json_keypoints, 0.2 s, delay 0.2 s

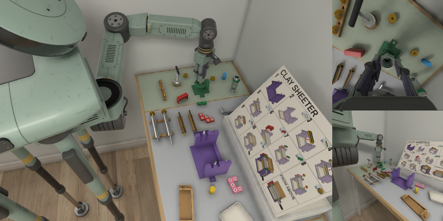R 713 162 103, 0 0 -100, 96 29 0, 35. Base. Camera 207 -512 877, 26 56 -79, 90 -43 -1
{"arm": {"points": [712.3, 161.7, 223.4, 686.4, 154.2, 103.3, 739.2, 170.0, 103.5]}, "base": [0.0, 0.0, 0.000]}

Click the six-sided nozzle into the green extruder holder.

{"arm": {"points": [712.0, 161.6, 209.3, 703.0, 159.1, 89.2, 722.1, 164.9, 89.3]}}
